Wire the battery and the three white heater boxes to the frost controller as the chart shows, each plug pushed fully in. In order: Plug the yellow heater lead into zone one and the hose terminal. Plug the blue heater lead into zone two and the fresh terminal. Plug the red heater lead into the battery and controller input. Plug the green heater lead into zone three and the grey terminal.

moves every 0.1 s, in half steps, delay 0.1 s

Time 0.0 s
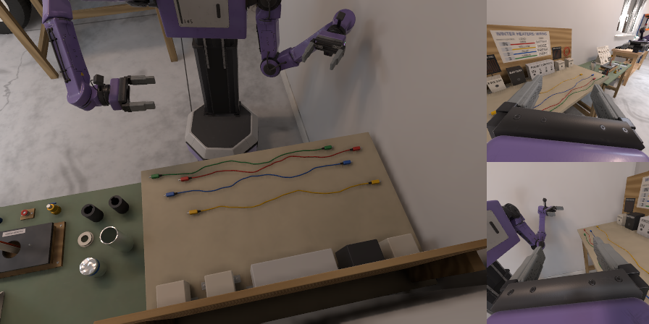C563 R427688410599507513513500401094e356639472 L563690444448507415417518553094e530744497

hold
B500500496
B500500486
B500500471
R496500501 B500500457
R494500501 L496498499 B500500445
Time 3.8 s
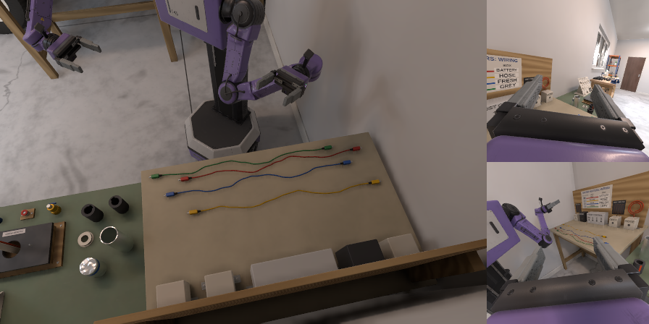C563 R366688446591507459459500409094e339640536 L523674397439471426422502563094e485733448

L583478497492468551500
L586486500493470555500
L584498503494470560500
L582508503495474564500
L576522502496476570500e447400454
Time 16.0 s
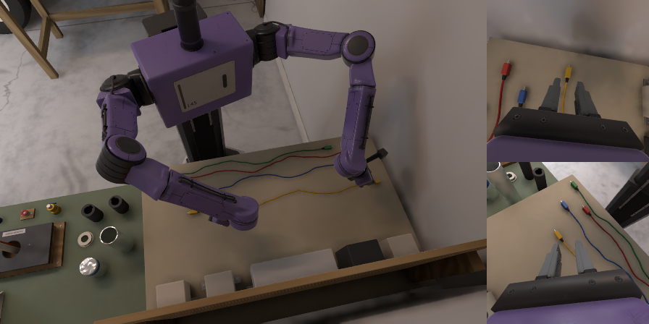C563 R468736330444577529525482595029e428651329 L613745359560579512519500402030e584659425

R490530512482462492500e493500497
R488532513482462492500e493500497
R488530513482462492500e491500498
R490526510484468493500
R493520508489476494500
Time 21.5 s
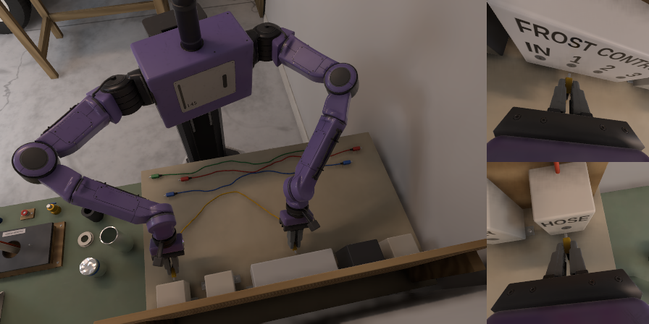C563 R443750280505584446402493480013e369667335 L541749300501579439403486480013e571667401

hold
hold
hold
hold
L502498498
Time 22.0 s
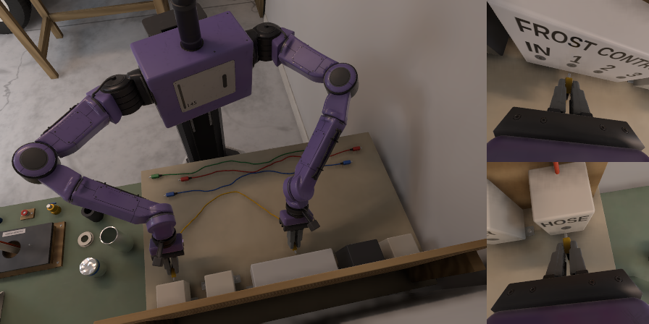C563 R442750280505584446402493480013e369667335 L541750300501579439403486480013e571667401

R498498498 L503498493
L502498489
R497498497 L501498487
R499498494 L501498487
R500498490 L501498487
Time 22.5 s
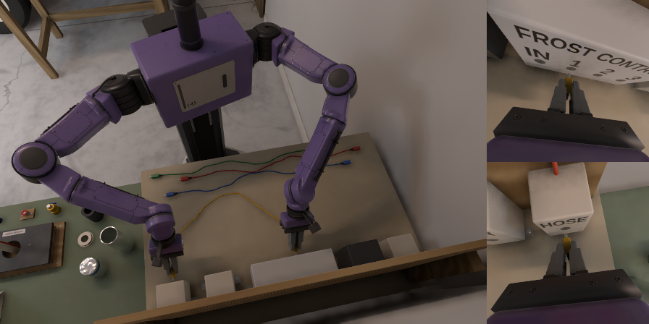C563 R442749279505584446402493480013e368667335 L541749297501579439403486480013e570668400

R503498487 L503500487
R503500487 L503500487
R503500487 L503500487
R503500487 L505500487
R503502485 L505500485
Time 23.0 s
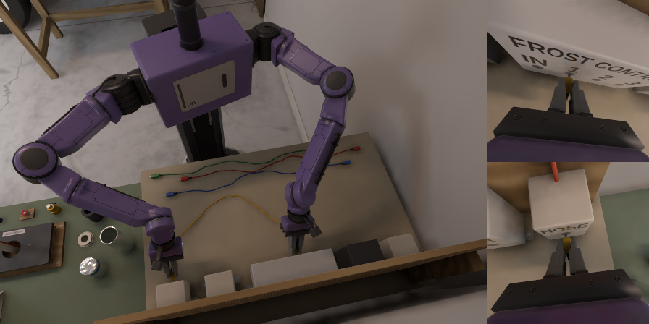C563 R442749277504584446402493480013e370667334 L542749295501580440403486480013e568669398

R505502483 L506500482
R506502478 L506502478
R505502476 L507502476
R506504472 L508502472
R508504470 L510504469
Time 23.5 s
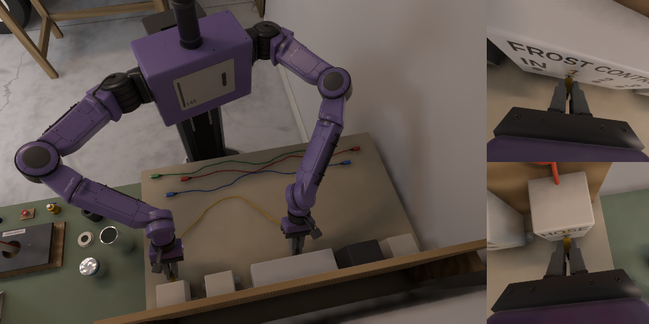C563 R443749276504585447402493480013e371666333 L542749294501580440403486480013e566670397

R508504470 L508504470
R502506491500500500500 L503506493500500500500
L503504493
L503504493498500500500
hold
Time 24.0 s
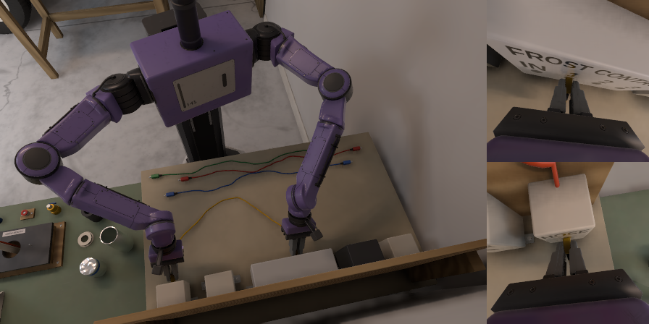C563 R443749275504585447402492481013e371666333 L542749293500580440403486481013e567670397

hold
hold
R501504494498500498500 L503502493
R502504498 L503502497
R500504500 L502502502
R500504502 L503502503
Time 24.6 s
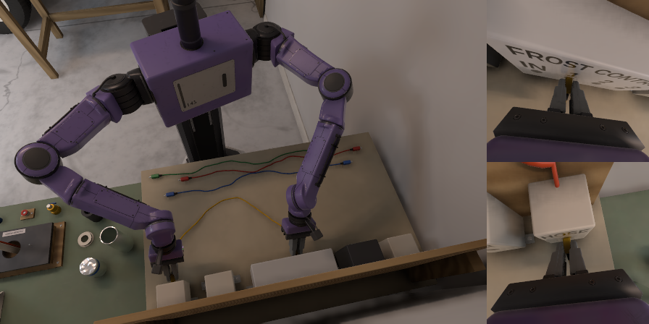C563 R443749275504584446402493481013e371666334 L542749293500580440403485481013e567670398

R501504504
L501502504500498500500
hold
R499504504502498502500
hold
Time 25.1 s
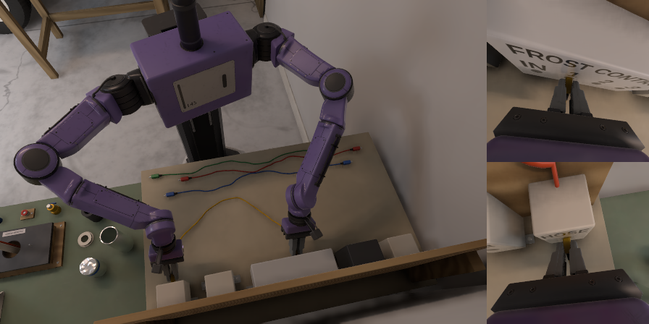C563 R443749275505584445402493481013e371666334 L542749293500579439403485480013e568669398

hold
R500500500500500500500 L500500500500500500500
hold
hold
hold
R500500502500500500517 L500500502500500500517
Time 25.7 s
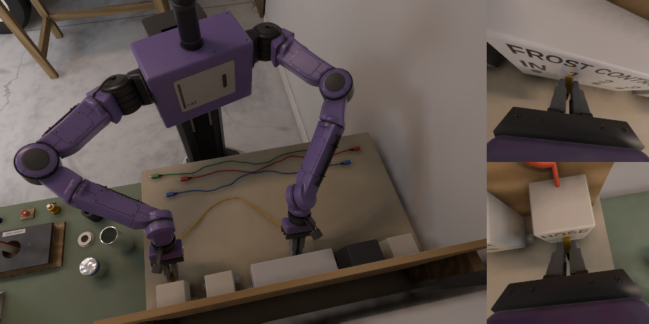C563 R443749275505584445402492480013e371666334 L542749293500579439403485480013e568669398

hold
hold
hold
hold
hold
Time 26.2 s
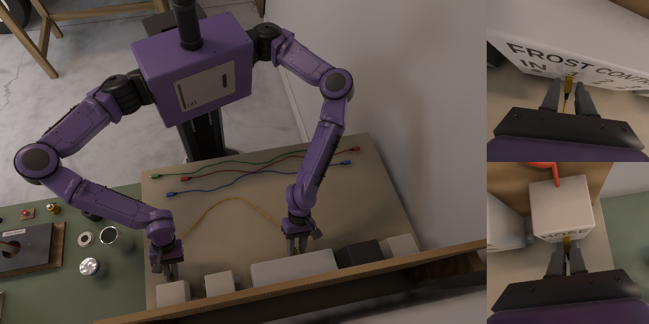C563 R443749275505584445402492480021e370666334 L542749293500579439403485480030e568669398

R500498502 L500498502
R497482515502502500500 L497482517502496500500
R493460536502506500500 L495460536502492500500
R490446557502514500500 L498446558502488500500
R489444572500522500500 L507442572502482498500
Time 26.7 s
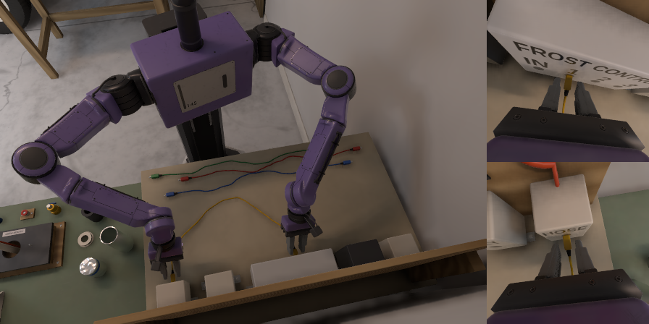C563 R442745279504584446402493482030e367665336 L541745297502580439404486477030e571664402

R493458571500530500500 L521458579503472497500
R496476566500536500500 L535478578504464499500
R499492562500542500500e527486484 L545494576506460499500
R499500562500544500500 L551502575506458499500
R500502566500544500500 L551502577505458497500
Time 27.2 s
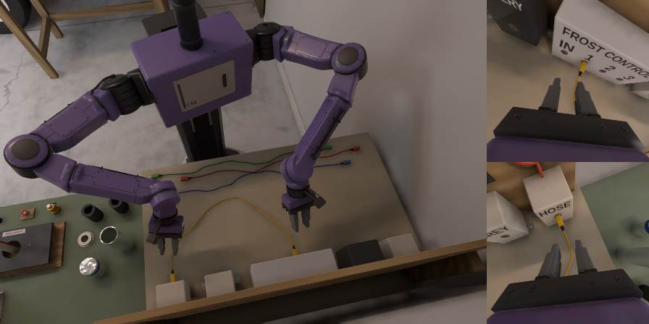C563 R441738295490584446401494509030e369661335 L548738315518581444412487454030e577656412

R498502568500544500500 L551504579505458497500
R498500568500544500500 L550502579505458497500
R498500566500544500500 L551504579505456497500
R500502566500544500500e556472482 L551504577505456497500
R498502566500544500500e554476484 L551504577505458497500
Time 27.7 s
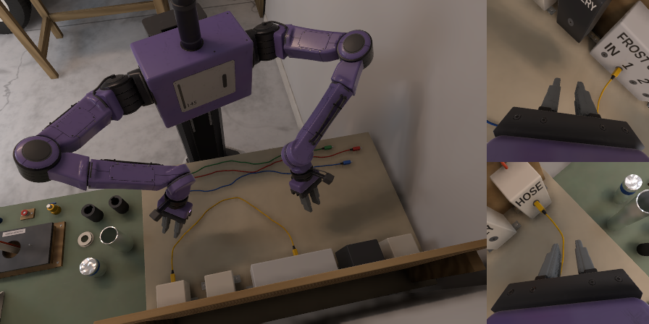C563 R440738310473584452410495542030e381655331 L560738333536582456432491427030e580652420

R498502566500544498500 L551504579506458499500
R498502566498542498500 L551502579505458497500
R498502568498542500500 L551502579505456497500
R498500568500544500500 L551502579505456497500
R498502566502544500500e549478498 L550504579506458499500
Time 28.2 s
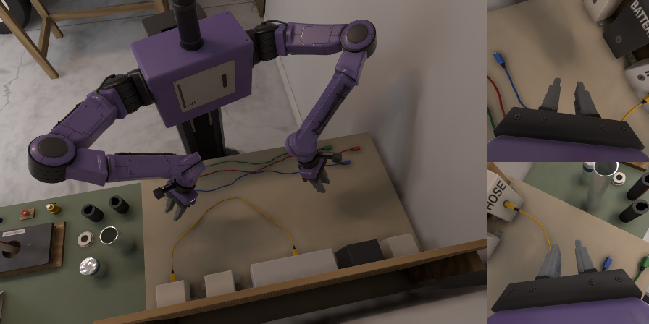C563 R440738326460583462429497570030e394648329 L571739351550582473460494409030e583651428

R497504564502544498500e543484501 L550504579506458499500
R499508564500542498500e543488499 L549504578505458497500
R499512564500542498500e541492500 L551508577505456497500
R499518562500544500500e538498496 L549516578505458497500
R498522560500544500500 L548524574505458497500
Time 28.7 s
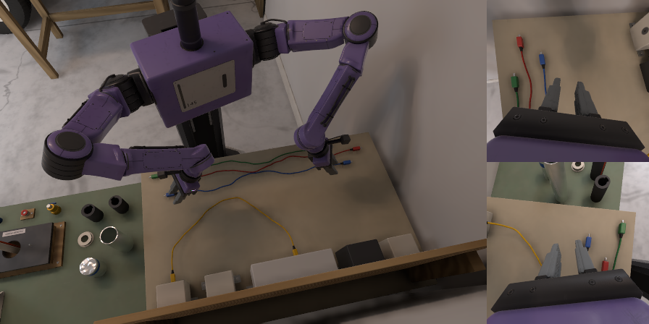C563 R439740341450584478457499590030e404645329 L583740369556582494492498400030e586651437

R499524551500538500500 L540528563503464497500
R498520541502530498500 L531528551504470499500
R499514525502518498500 L519518531502480500500
hold
hold
